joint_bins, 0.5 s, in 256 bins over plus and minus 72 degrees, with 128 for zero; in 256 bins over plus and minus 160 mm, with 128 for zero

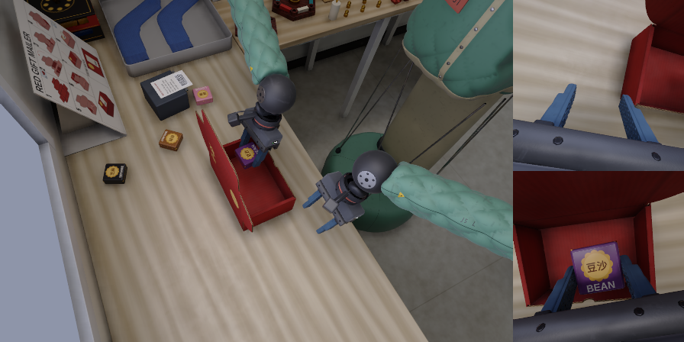R joints 88 30 -100 107 67 -75 78, 773 -10 914, 30 2 -95, 5 -100 0, 58. L joints 93 57 -108 123 59 -62 73, 719 225 916, 41 -10 -90, -5 -99 9, 60. Torso joints 683. Base. Camera 1031 411 1694, -28 -41 -87, -87 49 5

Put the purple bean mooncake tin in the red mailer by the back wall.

119 112 125 108 121 132 137 116 128 128 128 128 128 128 128 138 128 128 128 128
